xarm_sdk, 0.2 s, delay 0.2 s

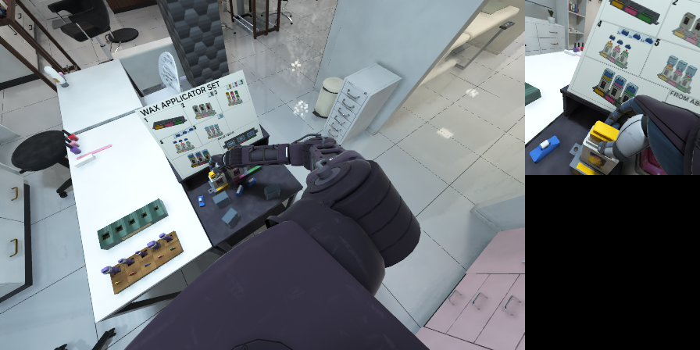R 510 -162 133, 7 40 -91, 99 -17 0, 24, tips 13 19 105, 20 56 106, 5 56 106, -8 34 50, -18 34 45. Base. Head -44 61. Camera 98 -48 783, 35 -34 -87, -69 -72 0
arm.set_servo_cartesian([509.9, -161.7, 133.1, 179.8, -24.0, 80.6])
arm.set_gripper_position(248)
arm.move_thumb(13.0, 19.5, 105.1)
arm.move_index(20.1, 55.6, 105.7)
arm.move_middle(5.2, 55.7, 106.2)
arm.move_ring(-8.0, 34.4, 50.1)
arm.move_little(-18.0, 34.2, 45.3)
base.move(0.0, 0.0, 0.0)
head.move(-43.9, 60.9)

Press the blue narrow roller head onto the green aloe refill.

arm.set_servo_cartesian([509.5, -150.5, 172.0, 179.7, -19.4, 87.5])
arm.set_gripper_position(522)
arm.move_thumb(13.0, 7.6, 104.5)
arm.move_index(20.0, 70.3, 105.1)
arm.move_middle(5.2, 70.9, 105.5)
arm.move_ring(-8.0, 34.4, 53.1)
arm.move_little(-18.1, 33.2, 47.9)
base.move(-0.1, -0.2, 0.0)
